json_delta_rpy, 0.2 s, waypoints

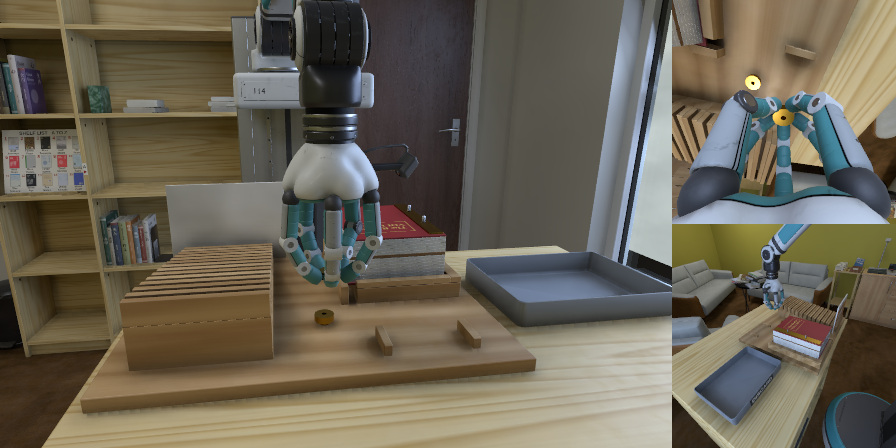R 737 59 117, 0 0 -100, 79 -61 0, 20, tips 0 -19 146, 17 -6 146, 10 14 146, -11 15 147, -18 -5 146. Base. Camera 1215 17 303, -96 10 -26, 10 99 -1

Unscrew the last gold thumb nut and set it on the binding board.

{"arm": {"position": {"x": 1.4, "y": -0.5, "z": -44.0}, "rotation": {"roll": 0.2, "pitch": -0.5, "yaw": -9.9}, "grip": 0.04, "thumb": {"thumb_x": -2.0, "thumb_y": 12.0, "thumb_z": -6.0}, "index": {"index_x": -14.0, "index_y": 6.2, "index_z": -8.1}, "middle": {"middle_x": -9.2, "middle_y": -14.7, "middle_z": -9.2}, "ring": {"ring_x": 11.8, "ring_y": -15.3, "ring_z": -10.2}, "little": {"little_x": 12.6, "little_y": 5.0, "little_z": -7.0}}, "base": {"forward": 0.0, "left": 0.1, "turn_left": 0.0}}
